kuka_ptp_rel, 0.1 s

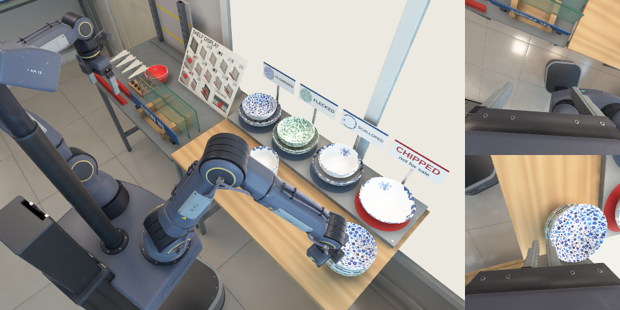R joints 21 18 -50 98 20 45 -149, 276 -592 157, 18 -7 -98, 92 -33 19, 12. L joints -5 -7 -3 96 -20 92 2, 329 307 383, 0 0 -100, 0 -100 0, 110. Torso joints 532. Base. Camera -150 -604 1084, 50 38 -78, 56 -83 -5

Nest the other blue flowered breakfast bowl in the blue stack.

R: PTP_REL {A1 1.85, A2 2.17, A3 1.22, A4 -1.83, A5 1.67, A6 0.09, A7 -0.83}
